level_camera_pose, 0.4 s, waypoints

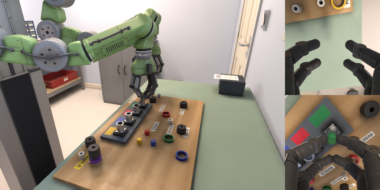R 0 289 654, 0 100 0, 88 0 47, 11, tips 18 -14 146, 18 13 146, -18 6 144, -18 -6 144. L 38 267 884, 0 100 0, -85 0 53, 40, tips 18 28 147, 18 -28 147, -18 -28 146, -18 28 147. Base. Camera 374, -1 40 91, 100 2 0
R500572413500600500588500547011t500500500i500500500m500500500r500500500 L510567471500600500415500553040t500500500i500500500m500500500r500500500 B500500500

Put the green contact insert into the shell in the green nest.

R500574413500600500588500547000t500510496i500487495m500495497r500505497 L509567471500600500415500553040i500499500r500500499
